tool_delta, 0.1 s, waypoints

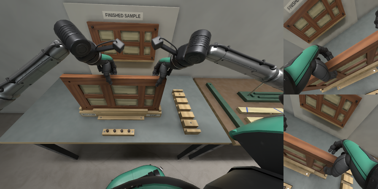R 78 273 361, -28 96 -1, -1 0 100, 52, tips 15 13 124, 24 80 125, 7 80 125, -10 41 66, -21 40 59. L -130 269 359, 8 100 1, -1 1 -100, 42, tips 15 -18 124, 23 -75 125, 6 -75 125, -10 -41 65, -21 -40 58. Base. Head -18 41. Camera 1325, 2 72 69, 100 -3 0

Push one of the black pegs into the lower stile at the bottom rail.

R501500498500500500499t500500500i500500500m500500500r500500500l500500500 L500500499500500500501t500500500i500499500m500500500r500500500l500500500 B500500500 E503500
